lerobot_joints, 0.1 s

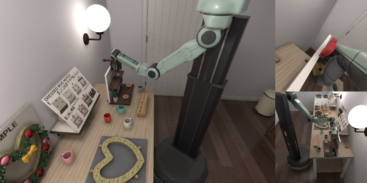R joints 78 40 67 -30 -85 58, 136 -720 241, 4 -4 -100, -75 -66 0, 53, tips 19 14 149, 31 84 150, 8 87 149, -13 50 73. Torso joints 758. Base. Camera 913 240 896, -61 -54 -58, -66 75 -1
{"j1.pos": 78.2, "j2.pos": 40.2, "j3.pos": 66.8, "j4.pos": -30.3, "j5.pos": -85.2, "j6.pos": 58.2, "grip.pos": 46, "thumb_x.pos": 19.1, "thumb_y.pos": 13.9, "thumb_z.pos": 148.6, "index_x.pos": 31.2, "index_y.pos": 84.1, "index_z.pos": 150.3, "middle_x.pos": 8.0, "middle_y.pos": 87.0, "middle_z.pos": 149.1, "ring_x.pos": -13.4, "ring_y.pos": 49.7, "ring_z.pos": 73.3, "t1.pos": 757.8, "forward.pos": 0.0, "left.pos": 0.0, "turn_left.pos": 0.0}

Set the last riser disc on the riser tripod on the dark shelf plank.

{"j1.pos": 78.3, "j2.pos": 40.0, "j3.pos": 65.9, "j4.pos": -30.3, "j5.pos": -84.3, "j6.pos": 58.8, "grip.pos": 33, "thumb_x.pos": 19.8, "thumb_y.pos": 19.4, "thumb_z.pos": 148.4, "index_x.pos": 30.1, "index_y.pos": 80.4, "index_z.pos": 150.1, "middle_x.pos": 8.0, "middle_y.pos": 86.4, "middle_z.pos": 149.6, "ring_x.pos": -13.3, "ring_y.pos": 49.7, "ring_z.pos": 73.3, "t1.pos": 757.8, "forward.pos": 0.0, "left.pos": 0.0, "turn_left.pos": 0.0}
